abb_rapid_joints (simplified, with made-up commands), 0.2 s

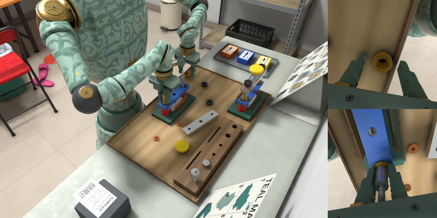R joints 68 27 -77 113 108 -122 34, 387 -80 106, 1 0 -100, 100 -1 1, 21. L joints 41 47 -66 129 90 -118 22, 313 185 36, 0 0 -100, -100 0 0, 54. Torso joints 355. Base. Camera 870 -676 822, -45 54 -71, 79 61 -4
T_ROB_R: MoveAbsJ [67.8,27.3,-77.5,113.4,108.3,-122.2,34.1], v10, fine, tool0;
T_ROB_R: g_MoveTo 20.8;
T_ROB_L: MoveAbsJ [41.3,47.1,-66.2,129.1,90.4,-118.2,21.8], v10, fine, tool0;
T_ROB_L: g_MoveTo 54.4;
Set_torso [355.4];
Set_base [0.0,0.0,0.0];

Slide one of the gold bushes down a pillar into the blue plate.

T_ROB_R: MoveAbsJ [67.8,27.2,-77.5,113.2,108.3,-122.2,34.0], v10, fine, tool0;
T_ROB_R: g_MoveTo 38.8;
T_ROB_L: MoveAbsJ [41.1,47.2,-66.2,129.1,90.3,-118.0,21.7], v10, fine, tool0;
T_ROB_L: g_MoveTo 14.4;
Set_base [0.2,-0.2,0.0];
